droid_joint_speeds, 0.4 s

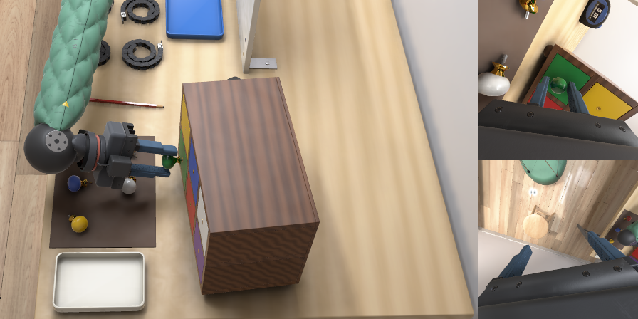R joints 107 27 -85 122 -71 93 -84, 541 48 400, 0 0 -100, 0 100 0, 110. L joints 65 59 -88 101 5 -100 41, 817 554 72, 44 84 -31, -16 41 90, 36. Torso joints 678. Camera 1497 42 1222, -42 43 -80, 61 79 10

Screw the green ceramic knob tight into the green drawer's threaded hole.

[0.00, 0.00, 0.00, 0.00, 0.00, 0.00, 0.00, 0.00, 0.15, 0.00, -0.20, 0.00, 0.09, 0.01, -0.66, 0.77, -0.003]
